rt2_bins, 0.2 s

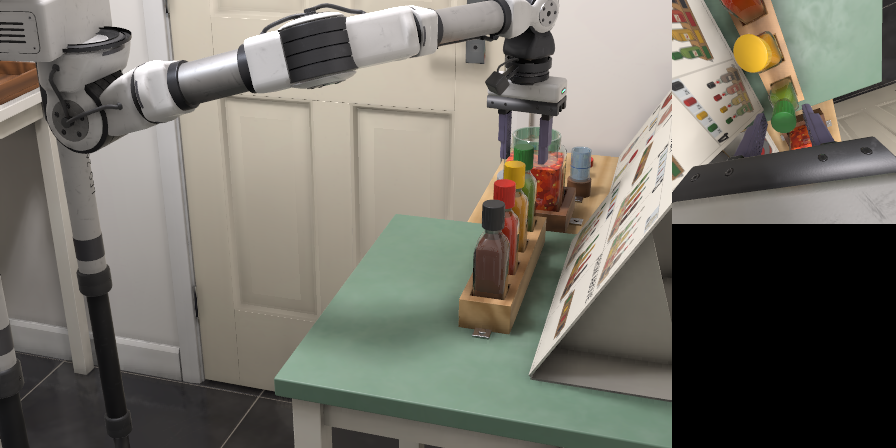R 846 222 166, 0 0 -100, -96 28 0, 50. Base. Camera 892 -1272 712, -21 89 -41, 98 22 -3

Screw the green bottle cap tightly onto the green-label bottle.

0 127 127 139 128 128 128 140 128 128 128
